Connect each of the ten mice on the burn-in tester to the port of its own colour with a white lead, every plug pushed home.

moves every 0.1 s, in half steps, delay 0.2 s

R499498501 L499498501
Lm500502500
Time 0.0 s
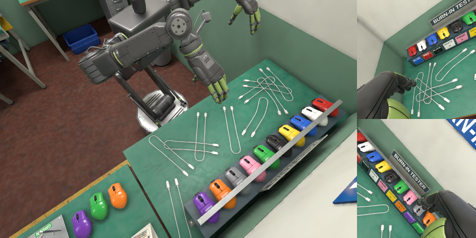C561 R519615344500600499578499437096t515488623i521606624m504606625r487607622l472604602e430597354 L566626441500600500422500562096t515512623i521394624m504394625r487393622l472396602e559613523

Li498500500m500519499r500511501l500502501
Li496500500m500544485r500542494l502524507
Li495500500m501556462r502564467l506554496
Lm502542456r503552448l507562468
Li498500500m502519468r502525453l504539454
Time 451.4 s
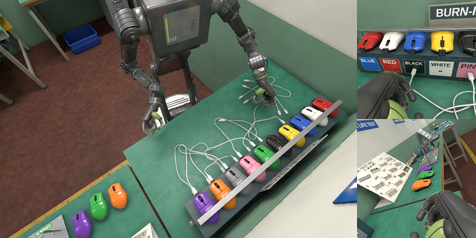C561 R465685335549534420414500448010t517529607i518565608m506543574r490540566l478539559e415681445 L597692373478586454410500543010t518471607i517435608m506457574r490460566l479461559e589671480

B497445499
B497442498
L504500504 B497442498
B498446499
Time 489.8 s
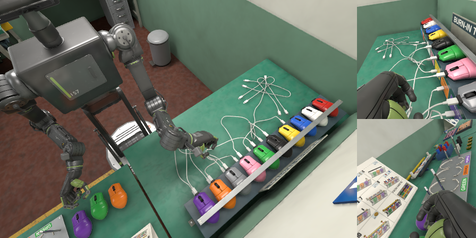C561 R394685259568534435430500428010t517529607i518565608m506543574r490540566l478539559e319681354 L522675305535587466429500429010t517471606i518435608m507456574r490460566l479461559e462673365

L491518457499514499500e505492491
L506522463e519486493
L517522472e519486490
L517518478
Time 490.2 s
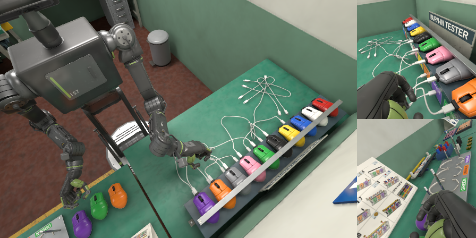C561 R394685259568534435430500428010t517529607i518565608m506543574r490540566l478539559e319681354 L515677294530587460419500441010t517471606i518435608m507456574r490460566l479461559e462672365

L512512484499502501500
L505504494
hold
L500498503
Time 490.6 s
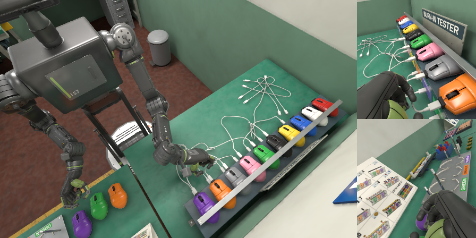C561 R394685259568534435430500428010t517529607i518565608m506543574r490540566l478539559e319681354 L518682289529587460419500441010t517471606i518435608m507456574r490460566l479461559e465670362

hold
L500500500
L503508497500498500500
L507514490500494500500
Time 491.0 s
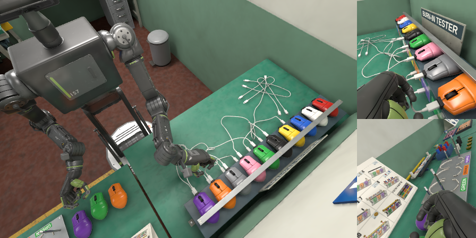C561 R394685259568534435430500428010t517529607i518565608m506543574r490540566l478539559e319681354 L519682288529587459419500442010t517471606i518435608m507456574r490460566l479461559e465670362

L508518488500494500500
L508518488500496500500e508490491
L505510494e511492497
L501502501500498500500
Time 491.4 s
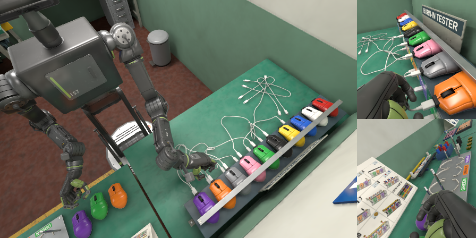C561 R394685259568534435430500428010t517529607i518565608m506543574r490540566l478539559e319681354 L520686286530587460421500439010t517471606i518435608m507456574r490460566l479461559e465669360

hold
L499498501
Lt500497500i500503500
L500498503t500497498i500504498
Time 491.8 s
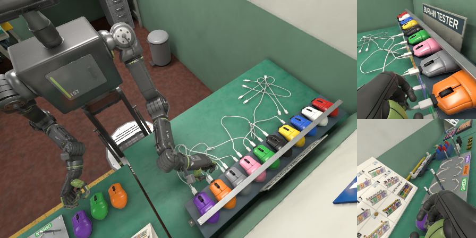C561 R394685259568534435430500428010t517529607i518565608m506543574r490540566l478539559e319681354 L521687285531587461422500438010t517471606i518435608m507456574r490460566l479461559e466668360

L500500503t500497500i500504500
Lt500497500i500505500
Li500504501
Lt500498500i500505500
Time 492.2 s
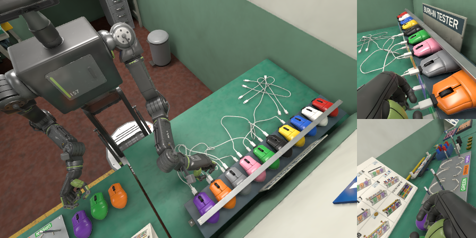C561 R394685259568534435430500428010t517529607i518565608m506543574r490540566l478539559e319681354 L521687285531587461421500438005t517468606i518438607m507456574r490460566l479461559e466668360

Lt500498500i500505500
Lt500498500i500505500
Lt500501499i500501499
Lt501494497i502507496m500500499r500500499l500499499
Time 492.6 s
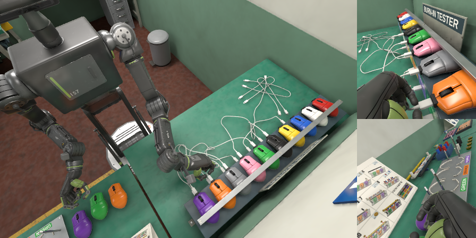C561 R394685259568534435430500428010t517529607i518565608m506543574r490540566l478539559e319681354 L521687285531587461421500438001t517465606i518443608m507456574r490460566l479461559e466668360

Lt501491495i502510494m500500497r500500497l500500497
Lt501492497i501508496l501500497
Lt501491496i501509495m500500497r500500497l501500497
Lt501492496i502507496m500500497r500500497l501499497
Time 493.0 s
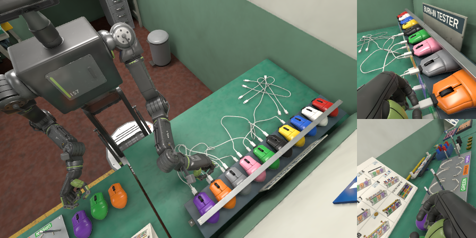C561 R394685259568534435430500428010t517529607i518565608m506543574r490540566l478539559e319681354 L521687285531587461421500438000t518464606i519446608m507456572r490460564l479461558e466668360

L501500501m500500497
L503500497500498500500t501490495i502509495m500500497r500500497l500500498
L505500491500496500500t501488494i501511493m500500497r500500497l500500498
L509498487499496499500t501487493i501513492m500500497l500500498
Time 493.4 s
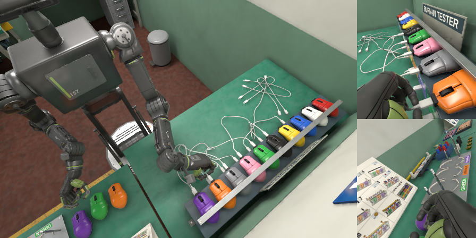C561 R394685259568534435430500428010t517529607i518565608m506543574r490540566l478539559e319681354 L521687286531587461422500438000t518464606i520446608m507456569r490460561l479460554e466668360

L512498484499496499500t501485492i501514491m500500497r500499498l500499498e512484487
L512498484t502484491i502515490m500500497e518484489
Lt503483491i503516490m500500497r499499499e517488493
L508500491500504500500r499499499l500499499
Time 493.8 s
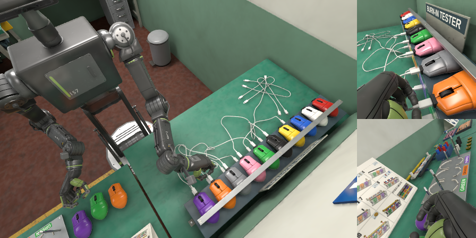C561 R394685260568534435431500428010t517529607i518565608m506543574r490540566l478539559e319681354 L521687285532587462424500435000t516464605i519445608m507455566r490459558l479460552e466666358

L504500498500506500500
L504500498
L503500497t503483490i504516489m500500499r500499499
hold
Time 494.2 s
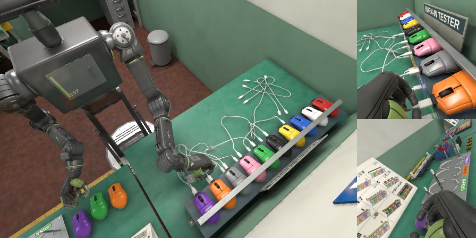C561 R394685260568534435430500428010t517529607i518565608m506543574r490540566l478539559e319682354 L521687285531586460422499437000t517464606i519446608m507455564r490458557l478459551e468667360

hold
L504500496499504507500t503481489i504518488
L504500496498504511500t503481488r500499500
L505500494498500509500
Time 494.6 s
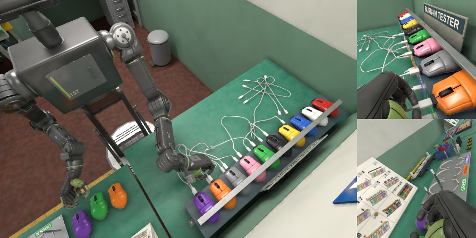C561 R394685260568534435430500428010t517529607i518565608m506543574r490540566l478539559e319682354 L521687285531586461422499437000t517464606i519446608m507455563r490458556l478459551e468667360

L507500490
L508500488500498500500
L509500487
L511500485500498500500
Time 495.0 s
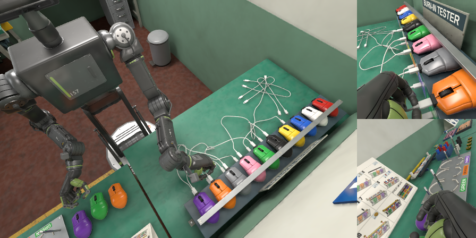C561 R394685260568534435430500428010t517529607i518565608m506543574r490540566l478539559e319682354 L521687285525588459422494438000t517463606i519446608m507455563r490457556l478459551e469666360

hold
L508500491500502500500
L504500496500506500500
L503500497
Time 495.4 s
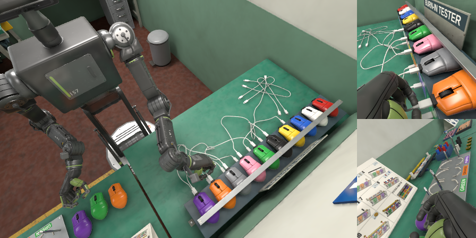C561 R394685260568534435431500428010t517529607i518565608m506543574r490540566l478539559e319682354 L521687285526588459423494437000t516463606i519446608m507455563r490457556l478459551e469666359

hold
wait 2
L501500499
L500500500
L499498501t502486492i502511492m500501502r500501502l500501501
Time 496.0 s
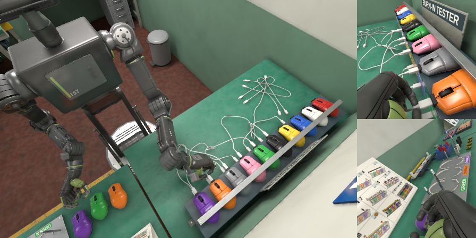C561 R394685260568534435430500428010t517529607i518565608m506543574r490540566l478539559e319682354 L521687285525587458421493439000t517463606i519446608m507455563r490457556l478459551e469667360

Lt501498497i500499497m500500506r500504504l501502506
Lt500506501i498490500m500503509r500502508l501502505
L500498500t500508502i498489500m500501508r500501507l500501504
Lt500509502i498489501m499502506r500500505
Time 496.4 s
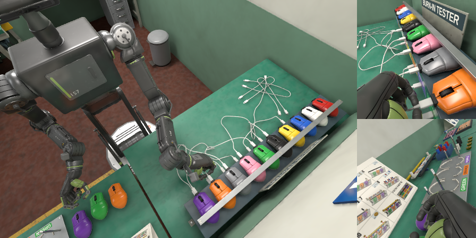C561 R394685259568534435430500428010t517529607i518565608m506543574r490540566l478539559e319682354 L520687285525588459421493439000t518464606i520446607m507456565r490458558l478460553e469667361

L500498503t500504500i499495501m499500505l500500502
Lt500500499i500499500m499499505r500500502
L500496503t500499499i500501500r500500501
L499488504501500496500i500502500m500498502l500500502
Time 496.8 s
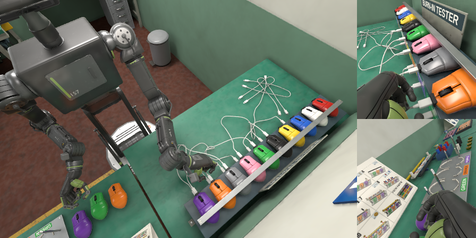C561 R394685259568534435430500428010t517529607i518565608m506543574r490540566l478539559e319682354 L520687285525588459421494439011t518472607i517434608m506458574r490460565l478461557e469667360

L495478509504500493500
L482470527505500494500
L470466546504500496500m500500498
L472466564l501500500
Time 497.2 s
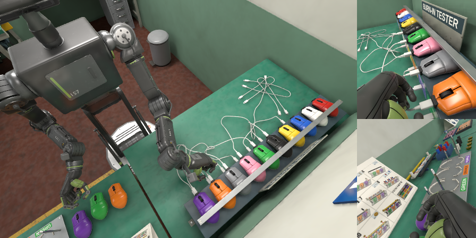C561 R394685259568534435430500428010t517529607i518565608m506543574r490540566l478539559e319682354 L520685286527587460421497439010t518471606i517435608m506456577r490460566l478461559e469667361

L483470576501500499500m500500498e511526553
L510478584e525522562
L536486586500502500500e529518566
L553490585e531512571
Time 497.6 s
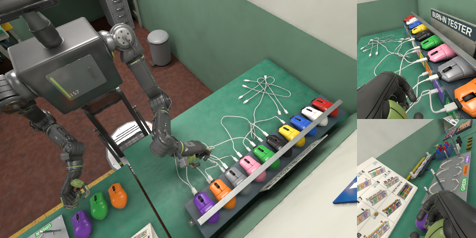C561 R394685259568534435430500428010t517529607i518565608m506543574r490540566l478539559e319682354 L515678299530587462421500439010t518471606i517435608m506456575r490460566l479461559e469672369

L558490582500502500500e532506569
L562490580
L559490577500502500500
L549490565
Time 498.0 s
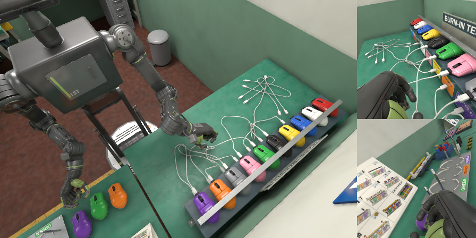C561 R394685259568534435431500428010t517529607i518565608m506543574r490540566l478539559e319681354 L525675317529587461420500440010t518471606i517436608m506456575r490460566l479461559e476675384

L534494549
L517496526
L505498507
L500498500
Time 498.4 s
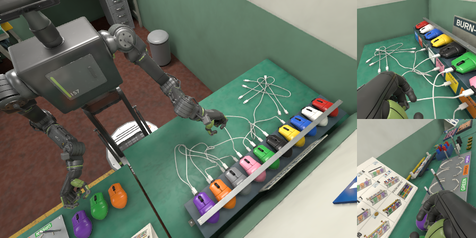C561 R394685260568534435431500428010t517529607i518565608m506543574r490540566l478539559e319681354 L536674331528587460419500441010t518471606i517436608m506456575r490460566l479461559e480675396

hold
L499498501499500499500
B499504498
B499512496
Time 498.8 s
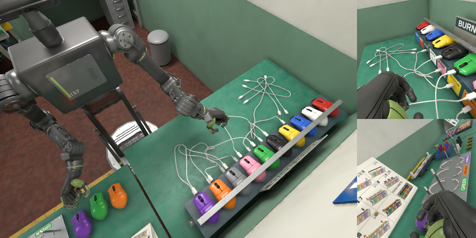C561 R394685260568534435430500428010t517529607i518565608m506543574r490540566l478539559e319681354 L537674332529587461419500441010t518471606i517436608m506456575r490460566l479461559e480675397

L500498503500500500500 B498521492
B497529489
B496537487
B495543485
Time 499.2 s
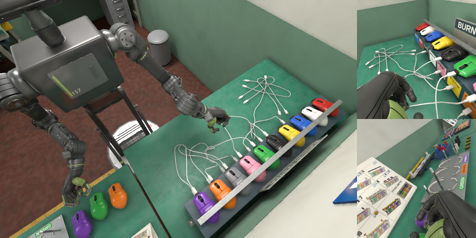C561 R395685261567534434430501429010t517529607i518565608m506543574r490540566l478539559e323681358 L538674332529587460419500442010t518471606i517436608m506456575r490460566l479461559e484675399

B494549482
B494554480
B494558478
B494561477
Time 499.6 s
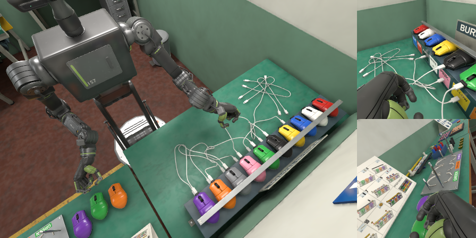C561 R405685275564534431426500432010t517529607i518565608m506543574r490540566l478539559e336681373 L551674339527587459416500446010t518471606i517436608m506456575r490460566l479461559e498675407

B494563477
B494563477
B493562477
L499498499 B493560478
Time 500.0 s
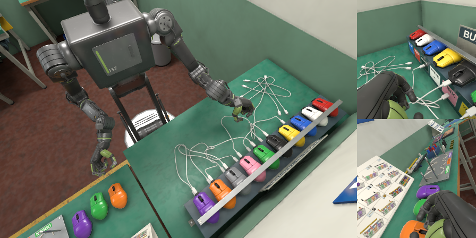C561 R417685291559534427422500438010t517529607i518565608m506543574r490540566l478539559e355681395 L568674345524587457412500452010t518471606i517436608m506456575r490460566l479461559e520675417

B494557479
B495553480
B495549482
B495543484
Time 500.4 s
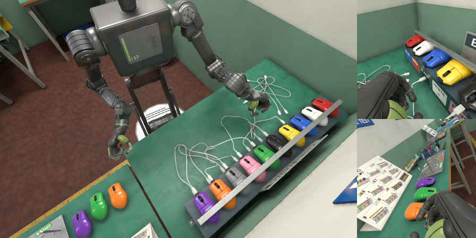C561 R432685308553534423418500443010t517529607i518565608m506543574r490540566l478539559e377681414 L586674351520587455409500458010t518471606i517436608m506456575r490460566l479461559e542675425

B496536487
B497528490
B498520492
B498512495
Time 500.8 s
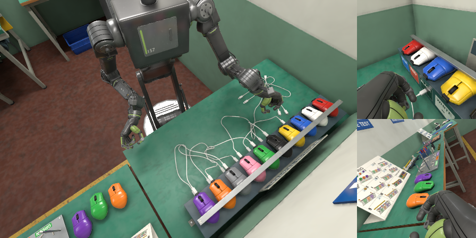C561 R443685318549534420415500447010t517529607i518565608m506543574r490540566l478539559e393681428 L599674354518587454407500463010t518471606i517436608m506456575r490460566l479461559e559675430

hold
hold
hold
hold
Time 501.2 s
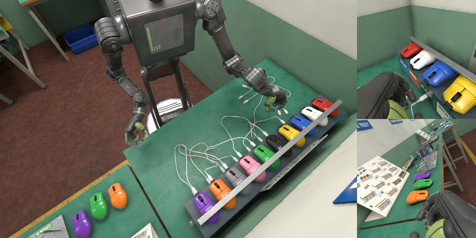C561 R446685321548534419414500449010t517529607i518565608m506543574r490540566l478539559e398681432 L602674354517587454407500464010t518471606i517436608m506456575r490460566l479461559e564675431

hold
hold
hold
hold
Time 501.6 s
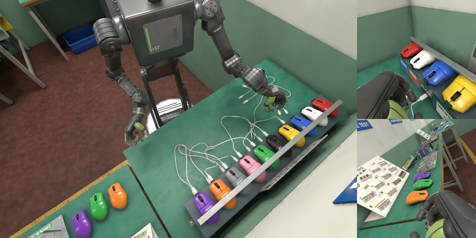C561 R446685321548534419414500449010t517529607i518565608m506543574r490540566l478539559e398681432 L602674354518587454407500464010t518471606i517436608m506456575r490460566l479461559e564675431

L501504523
L505514548
L511524572500502500500
L518530588
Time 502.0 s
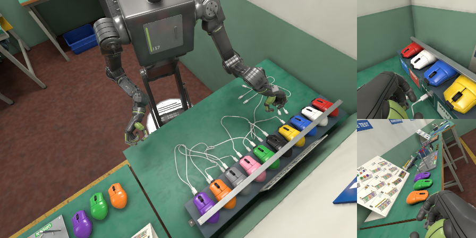C561 R446685321548534419414500449010t517529607i518565608m506543574r490540566l478539559e398681432 L602675356518587454407500464010t518471606i517436608m506456575r490460566l479461559e564676433

L532534587499502499500
L548538575e501494598
L569542549500502500500e511486569
L586542521500502500500e517484534
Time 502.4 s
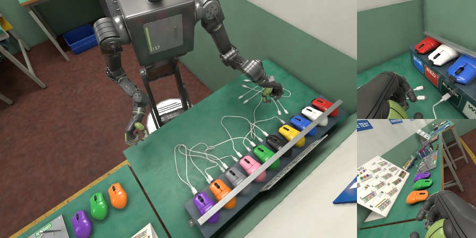C561 R446685321548534419414500449010t517529607i518565608m506543574r490540566l478539559e398681432 L607681373517587453406500466010t518471606i517436608m506456575r490460566l479461559e563678453

L587544502500502500500e520488507
L578546494e518490495
L555550493
L531552495
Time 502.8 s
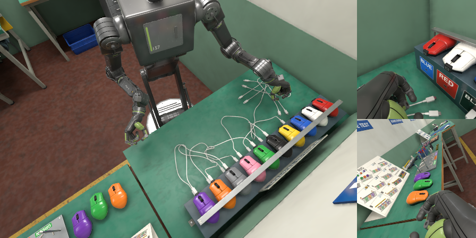C561 R446685321548534419414500449010t517529607i518565608m506543574r490540566l478539559e398681432 L624691380516587453406500467010t518471606i517436608m506456575r490460566l479461559e566675463

L511546497
L501536499
L497520497
hold
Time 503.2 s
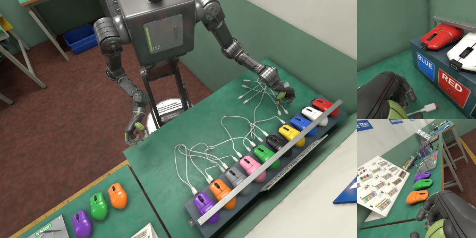C561 R446685321548534419414500449010t517529607i518565608m506543574r490540566l478539559e398681432 L633701379516587453406500467010t518471606i517436608m506456575r490460566l479461559e566675461

hold
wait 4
L497496497
hold
hold
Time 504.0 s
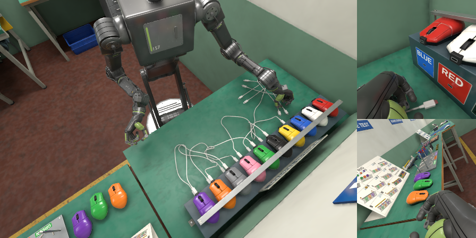C561 R446685321548534419414500449010t517529607i518565608m506543574r490540566l478539559e398681432 L633705378516587453406500467010t518471606i517436608m506456575r490460566l479461559e565676461

L499498501
hold
Le482512490
Le462526474
L497498497e450530463
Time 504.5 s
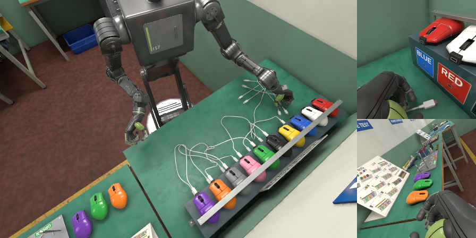C561 R446685321548534419414500449010t517529607i518565608m506543574r490540566l478539559e398681432 L632705378516587453406500467010t518471606i517436608m506456575r490460566l479461559e565676461

Le448528459
L499498499501500499500e448524456
Le455518460
hold
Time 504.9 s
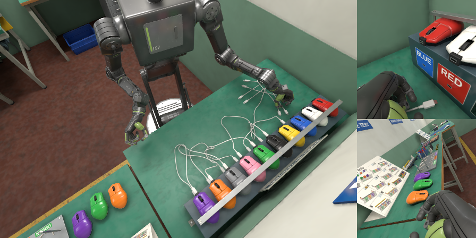C561 R446685321548534419414500449010t517529607i518565608m506543574r490540566l478539559e398681432 L633704378516586452406500467010t518471606i517436608m506456575r490460566l479461559e556682454

L499500501
hold
hold
hold
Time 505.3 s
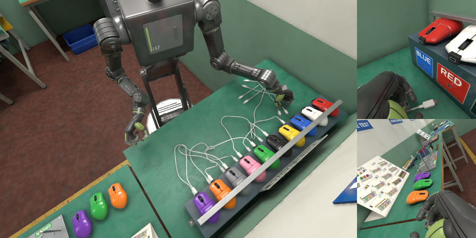C561 R446685321548534419414500449010t517529607i518565608m506543574r490540566l478539559e398682432 L632705378516587453405500467010t518471606i517436608m506456575r490460566l479461559e550684448

L508506491500504500500t500501500i500499500
L519516482500506500500
L522520482500506500500
L518522486500506500500
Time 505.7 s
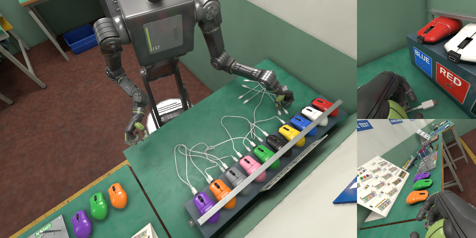C561 R446685321548534419414500449010t517529607i518565608m506543574r490540566l478539559e398682432 L633706377516587453405500468010t518471606i517435608m506456575r490460566l479461559e551684448

L511522491
L503520497
L497514500
Lt499495501i500505500
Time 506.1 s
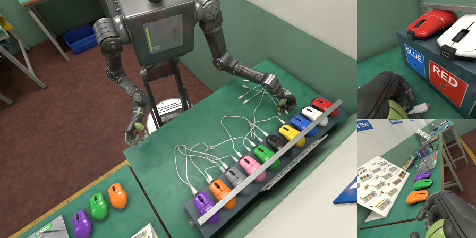C561 R446685321548534419414500449010t517529607i518565608m506543574r490540566l478539559e398682432 L638710374514586452404500472011t518471606i518435608m506456575r490460566l479461559e554683446

hold
Li500505500
Li501506499
Li501506500
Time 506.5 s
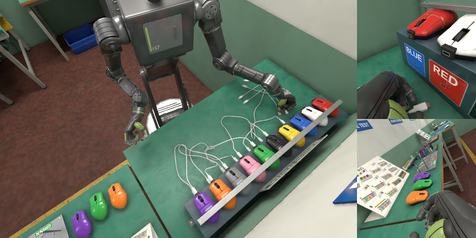C561 R446685321548534419414500449010t517529607i518565608m506543574r490540566l478539559e398682432 L637711374514586451404500472007t519469606i518438608m506456575r490460566l479461559e554683446

Lt499497500i501505500
Lt498502500i500505500
Lt498498499i500502499
Lt499495497i501504497m500500498r500500498l500500498
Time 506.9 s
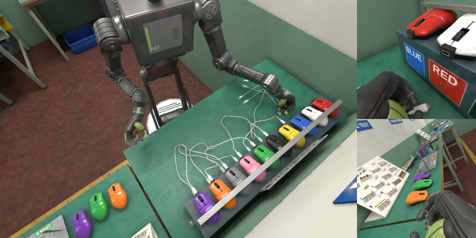C561 R445685321548534419414500449010t517529607i518565608m506543574r490540566l478539559e398682432 L637711374514586451404500472003t519468607i519444608m506456574r490460566l479461559e554683446

Lt499493498i501505497m500500497r500500497
Lt499493497i501507496m500500497l500500497
Li501508496m500500497r500500497
Lt499493497m500500497l500499498
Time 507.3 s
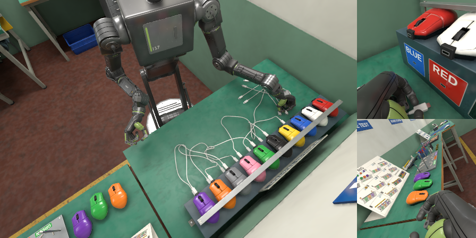C561 R446685321548534419414500449010t517529607i518565608m506543574r490540566l478539559e398682432 L637711374514586452404500472002t519467606i519443608m506456572r490460564l479461558e554683446

Lt499492496i502509495m500500497r500499497l500499498
L499506501
L499502501t499493497i501508496m500500498
Lt500498499i500503499m500500501r500500501
Lt500501500i500499500l500500501
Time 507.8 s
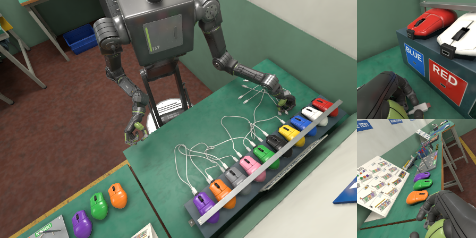C561 R446685321548534419414500449010t517529607i518565608m506543574r490540566l478539559e398682432 L637711374514586452404500472002t519467607i519443608m506456569r490459561l479460555e554683446

Lt500504501i499497500r500501501
Lt500506501i499494500
Lt498511502i498489500m500500502r500500502l500500502
Lt497511501i499492499m500501503r500500502l501501503
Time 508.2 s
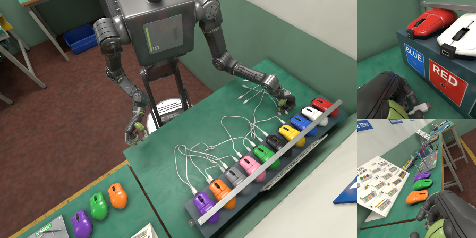C561 R446685321548534419414500449010t517529607i518565608m506543574r490540566l478539559e398682432 L637711374514586452404500472004t520468606i518442608m506456569r490460562l478460555e554683446

Lt496509499m500501503r500499503
Lt496506499m500500503r500500502l500501502
L497508500t496504499r500500502
L497512500t498499500i501505500l500500501
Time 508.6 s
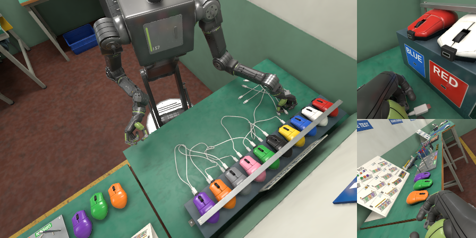C561 R446685321548534419414500449010t517529607i518565608m506543574r490540566l478539559e398682432 L638710374514586452404500472018t519478606i517433608m506457572r490460564l479461558e554683446

hold
L494512500t499498501
Lt499496501i500505500
Lt499496501i500505500
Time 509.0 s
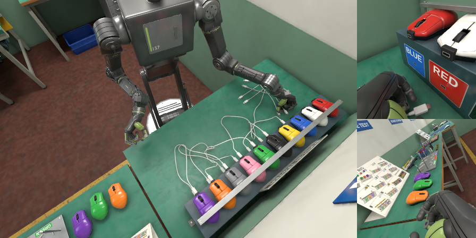C561 R446685321548534419414500449010t517529607i518565608m506543574r490540566l478539559e398682432 L638711374514586451404500472016t518478605i518437608m506457574r490460566l479461559e554683446

Lt499496501i500505500
Lt499495500i501505500
Lt498495500i500505500
Lt498495500i501505500
